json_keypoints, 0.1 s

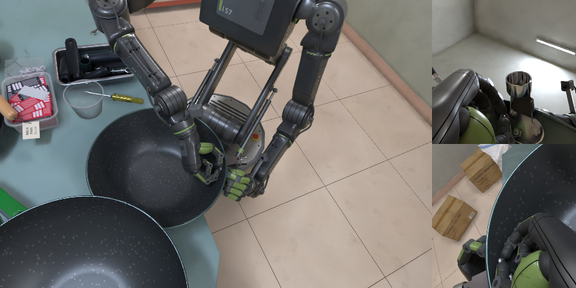R 487 178 82, -37 78 -50, 91 18 -38, 0, tips 18 35 106, 19 56 108, 7 44 67, -10 41 60, -22 40 54. L 490 178 85, 34 -81 47, -45 -58 -68, 0, tips 16 -35 106, 19 -57 108, 7 -44 74, -10 -41 67, -21 -40 60. Camera 849 244 750, -53 -15 -83, -48 86 16
{"right": {"points": [531.7, 84.8, 142.5, 478.2, 176.6, 85.8, 496.7, 180.3, 78.0], "thumb": [17.9, 34.6, 106.0], "index": [19.1, 55.8, 107.7], "middle": [6.8, 44.2, 67.2], "ring": [-9.9, 41.1, 60.3], "little": [-21.6, 40.1, 54.2]}, "left": {"points": [449.2, 275.5, 28.8, 485.3, 171.8, 78.3, 494.6, 183.6, 92.0], "thumb": [16.5, -35.5, 105.9], "index": [19.0, -57.1, 108.1], "middle": [6.8, -44.4, 74.5], "ring": [-9.9, -41.0, 67.0], "little": [-21.2, -40.1, 60.4]}}

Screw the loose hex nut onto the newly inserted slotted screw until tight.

{"right": {"points": [531.4, 84.9, 142.6, 478.1, 176.7, 85.8, 496.2, 180.4, 78.1], "thumb": [18.3, 36.9, 105.1], "index": [19.1, 53.0, 106.3], "middle": [6.8, 44.3, 67.2], "ring": [-9.9, 41.2, 60.2], "little": [-21.1, 40.1, 54.5]}, "left": {"points": [449.9, 274.9, 29.0, 486.1, 171.3, 78.6, 495.2, 182.9, 92.1], "thumb": [14.3, -40.3, 104.0], "index": [22.0, -51.1, 106.1], "middle": [6.8, -44.4, 74.6], "ring": [-10.0, -41.0, 66.2], "little": [-21.0, -40.1, 60.5]}}
